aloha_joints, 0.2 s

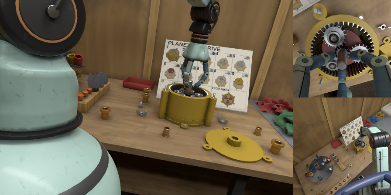R joints 35 33 92 6 49 106, 429 -307 141, -1 1 -100, -82 -57 0, 35, tips 0 -25 147, 22 13 146, -22 13 146. Torso joints 268. Base. Camera -333 -211 342, 93 7 -35, 12 -99 12
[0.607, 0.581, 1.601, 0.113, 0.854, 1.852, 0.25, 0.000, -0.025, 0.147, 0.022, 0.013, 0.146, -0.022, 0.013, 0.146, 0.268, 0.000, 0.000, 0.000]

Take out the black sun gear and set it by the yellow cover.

[0.605, 0.606, 1.610, 0.119, 0.819, 1.846, 0.18, 0.000, -0.021, 0.147, 0.019, 0.011, 0.147, -0.018, 0.010, 0.146, 0.268, 0.000, 0.000, 0.000]
